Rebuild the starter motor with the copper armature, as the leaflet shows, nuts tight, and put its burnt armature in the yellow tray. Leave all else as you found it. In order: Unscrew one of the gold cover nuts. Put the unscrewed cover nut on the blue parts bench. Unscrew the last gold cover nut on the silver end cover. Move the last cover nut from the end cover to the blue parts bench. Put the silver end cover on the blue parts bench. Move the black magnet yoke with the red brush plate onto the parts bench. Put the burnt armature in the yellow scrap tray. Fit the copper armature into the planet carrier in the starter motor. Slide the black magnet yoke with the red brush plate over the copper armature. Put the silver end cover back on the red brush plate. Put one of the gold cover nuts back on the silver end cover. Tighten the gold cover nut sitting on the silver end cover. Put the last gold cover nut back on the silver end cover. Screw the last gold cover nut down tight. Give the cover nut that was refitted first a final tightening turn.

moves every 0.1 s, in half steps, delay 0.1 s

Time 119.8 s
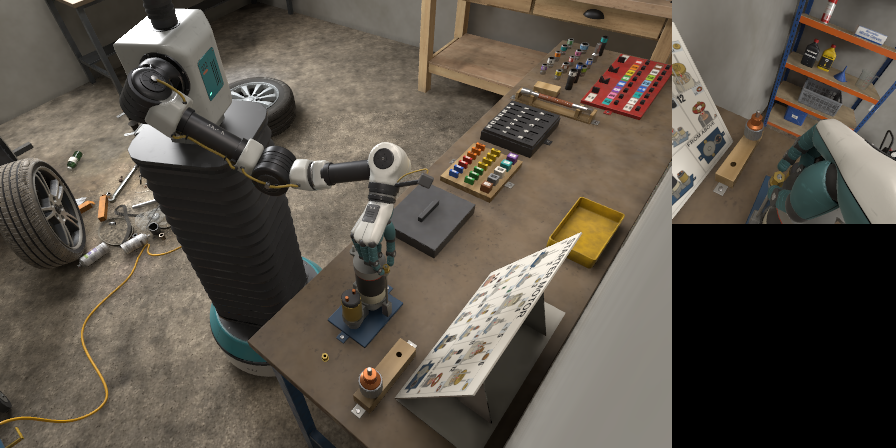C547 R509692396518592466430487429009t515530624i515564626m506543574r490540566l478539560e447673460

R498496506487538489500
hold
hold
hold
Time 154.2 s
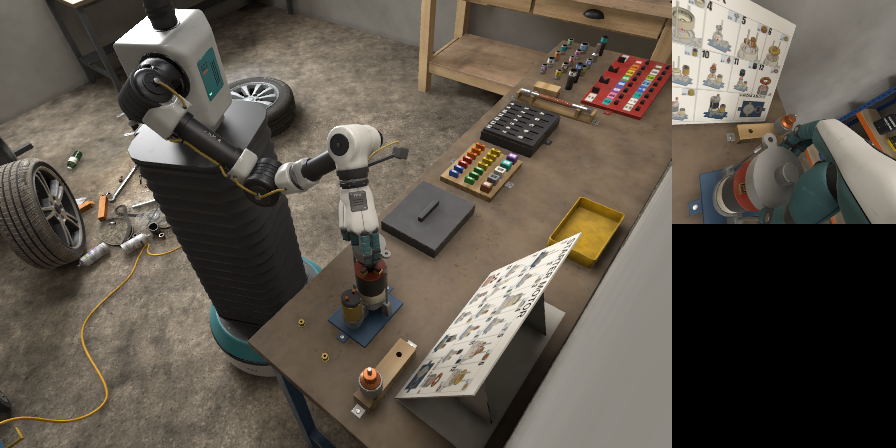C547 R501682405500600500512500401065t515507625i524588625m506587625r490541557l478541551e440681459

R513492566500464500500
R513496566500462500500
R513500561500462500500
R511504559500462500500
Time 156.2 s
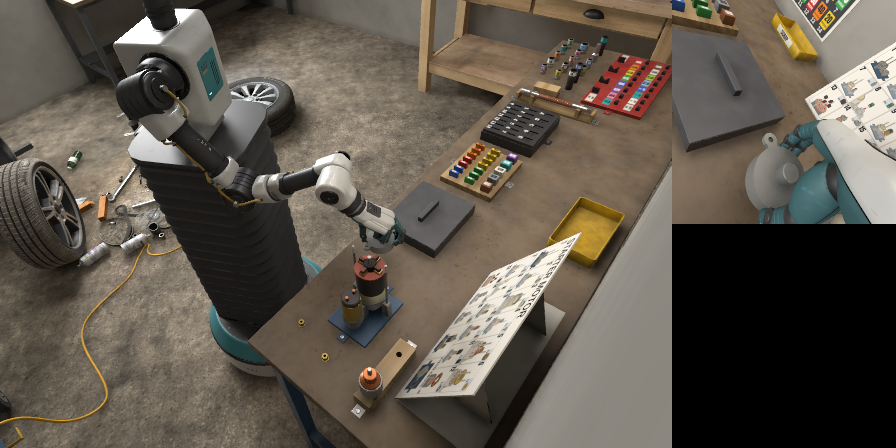C547 R509722440499600500600501493065t515507625i524588625m506587625r490543556l478541551e417699472

R501542511501482498500
R498516506501492498500
R499498502500498500500
hold
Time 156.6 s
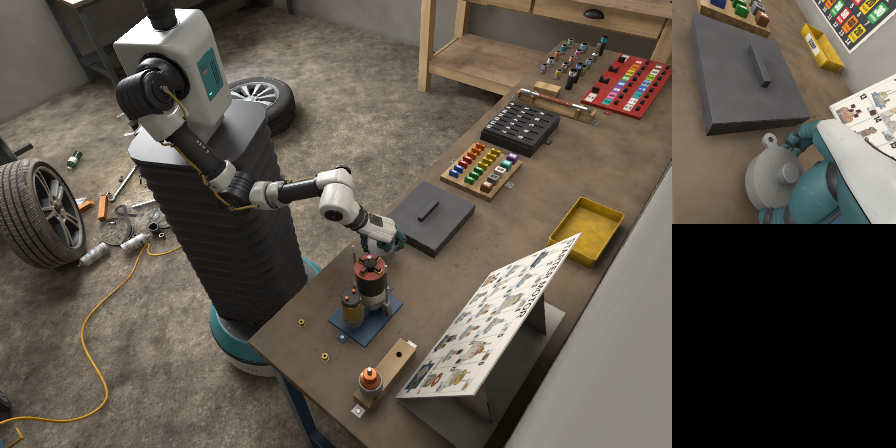C547 R509731441500600500600500507065t515507625i524588625m506587625r490543556l478541551e415700470

R499494502
R499506502t501527496m501486498
R499522502
R500530500
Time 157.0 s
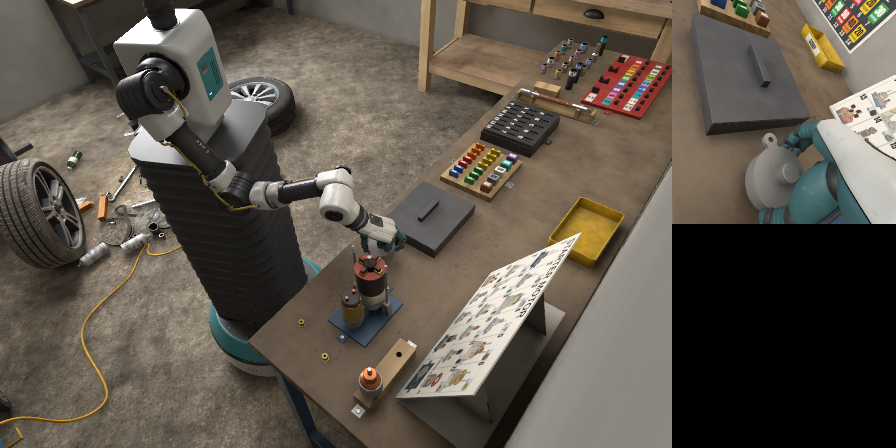C547 R509732441500600500600500507065t515507625i524587625m506587625r490543556l478541551e415700469

R498524499
R499512502
hold
R499496504
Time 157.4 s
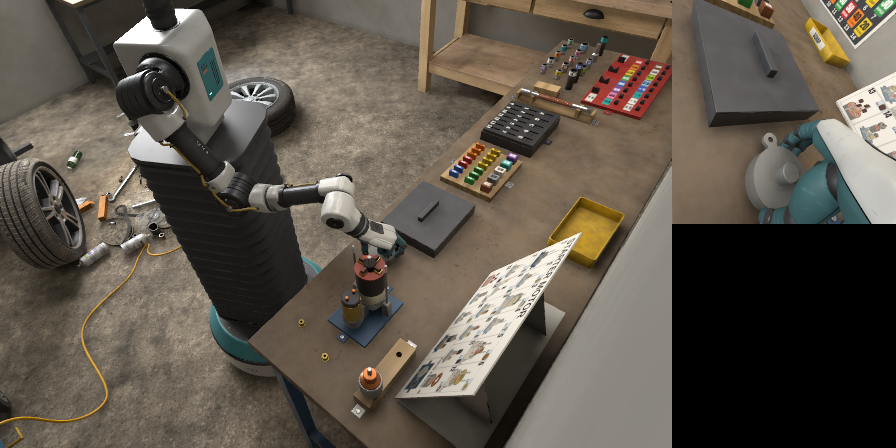C547 R509737441500600500600500507065t515507624i524587625m506587625r490543556l478541551e414700469

hold
Rt501526497i498487499m500487498
Rt500513499i499494500m500494499
Rt500499500i500501500m500501500
Rt500498500i500502500m500502500
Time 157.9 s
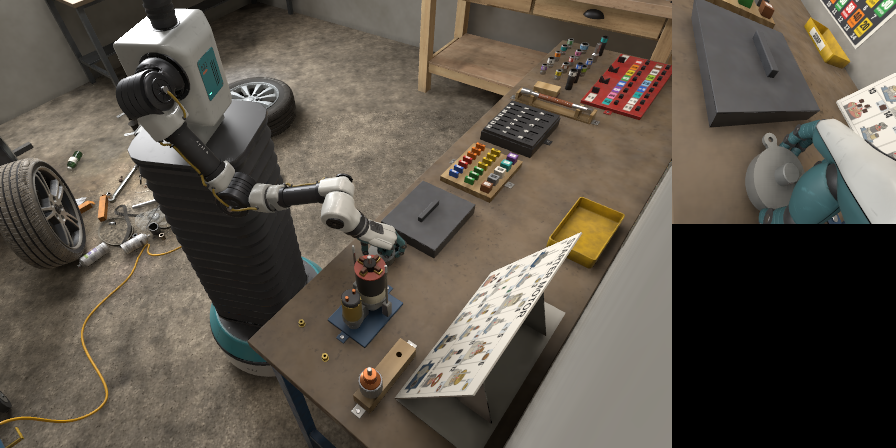C547 R509737441500600500600500507066t515506624i524588625m506587625r490543556l478541551e414700469

Rt500496500i500504500m500504500
Rt500489500i500511500m500511500r500498502l500499501
Rt500487499i500511500m500513500r500499504l500499503
Rt500491500m500509500r500497504l501498506
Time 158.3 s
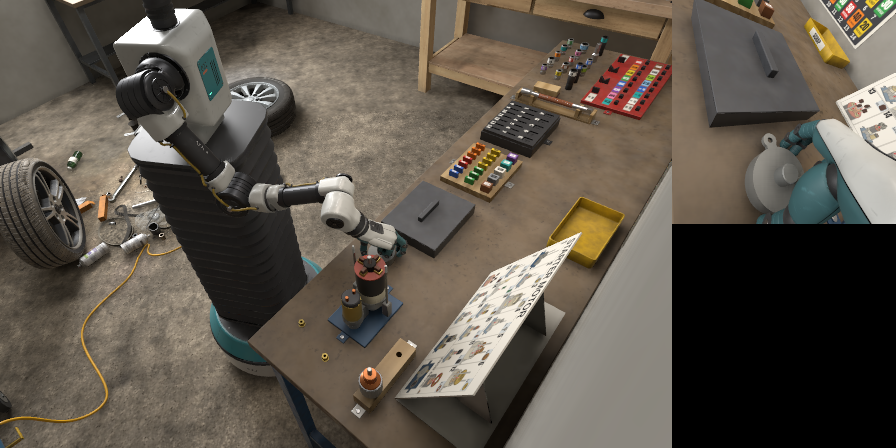C547 R509737441500600500600500507084t515497624i524597626m506596625r490542557l478541551e414700469

Rt500497500r500499506
Rt500501501
Rr500500504l500500502
Rl500500502
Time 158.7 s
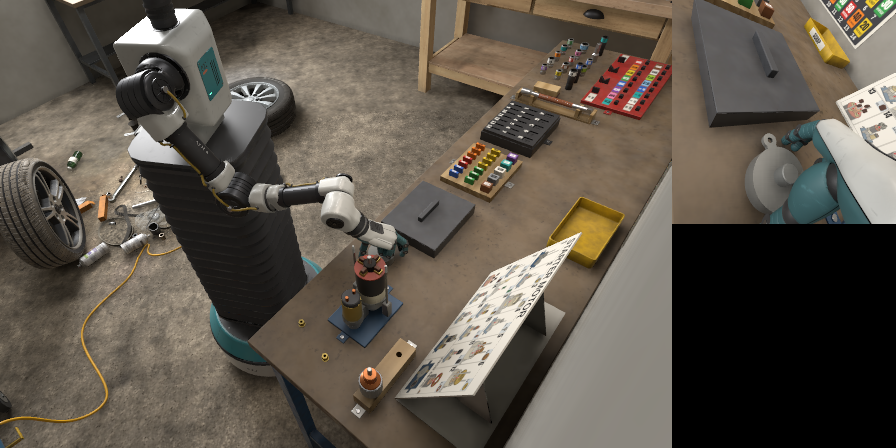C547 R509737441500600500600500507095t515491624i524601625m506602625r490540563l479539557e414700469

R499496502r500500502
Rl500500502
hold
R499488502
R497476501
R499458502
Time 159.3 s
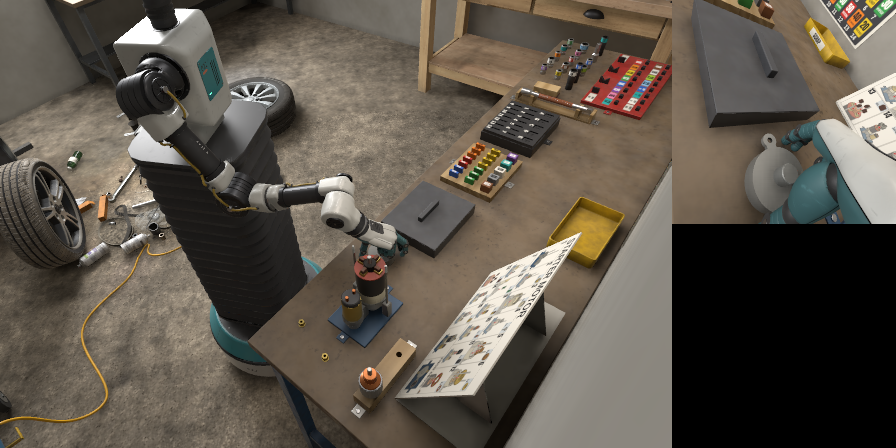C547 R509737441500600500600500507094t515492624i524601625m506602625r490540566l478539560e414700469

R499440502
R500420500500508500500
R498408495500524500500
R495402490498540499500
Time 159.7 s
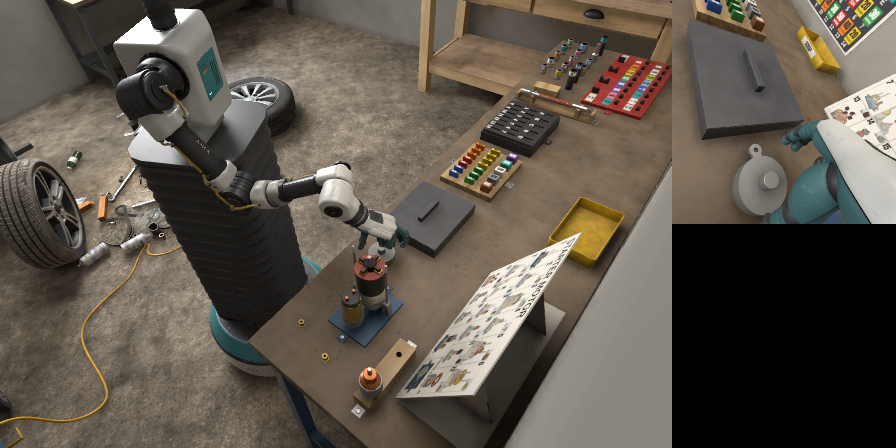C547 R509725441500600500600500505094t515492624i524601625m506602625r490540566l478539560e417699469

R494398485499556497500
R493396483499564497500
R494394481498566499500
R493398478498566499500
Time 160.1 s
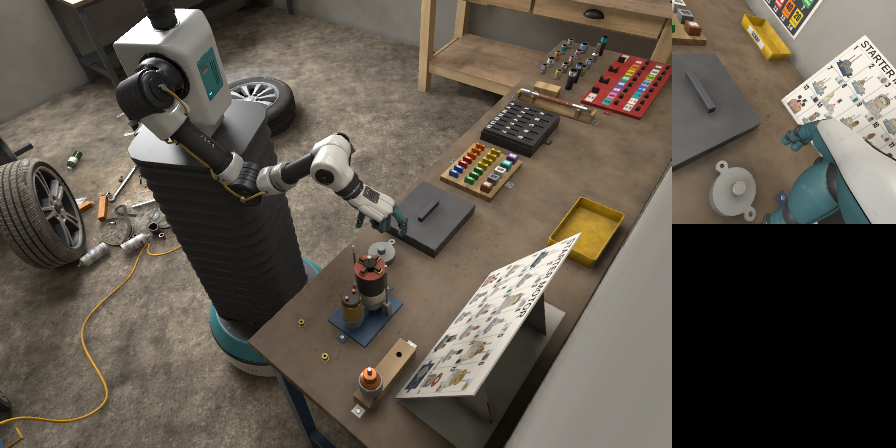C547 R508704437502600500595498468094t515492624i524601625m506602625r490540566l478539560e424695475

R493406472498566499500
R489424458498566499500
R485448440498566499500
R481470421498566499500
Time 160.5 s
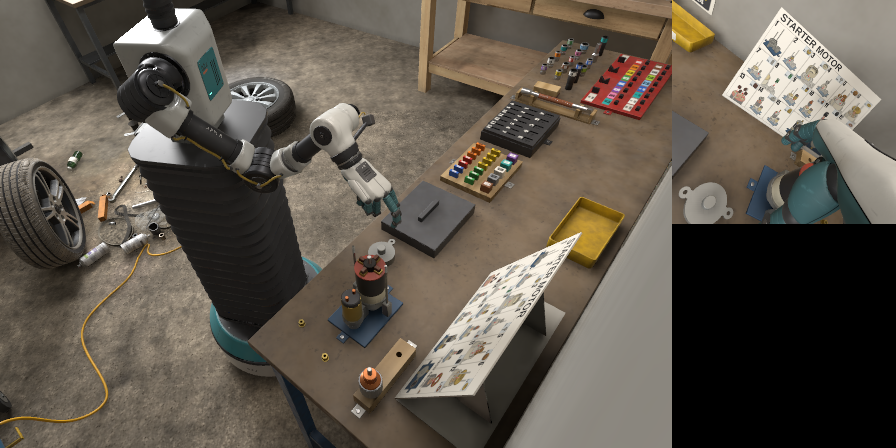C547 R507685430502600498569497427094t515492624i524601625m506602625r490540566l478539560e435687477

R477486407498568499500
R477500407496564501500
R478512412496560501500
R483526439498542499500
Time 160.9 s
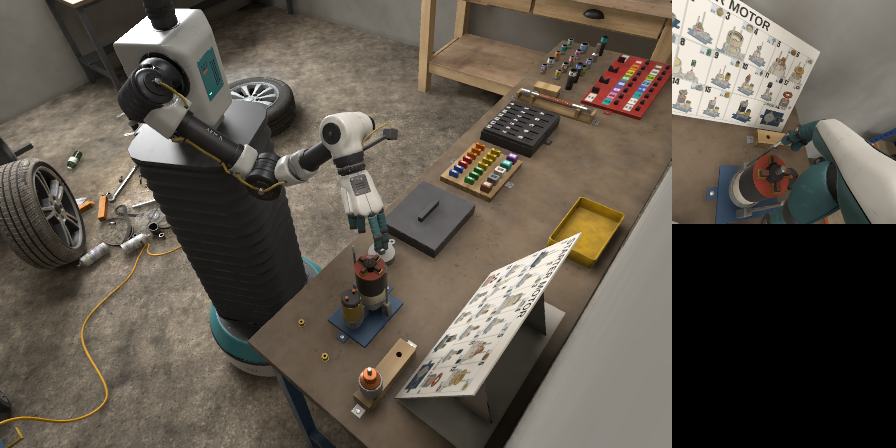C547 R503682411501600496527496404094t515492624i524601625m506602625r490540566l478539560e438683465

R492542474498520499500
R497536497
R498518506
hold
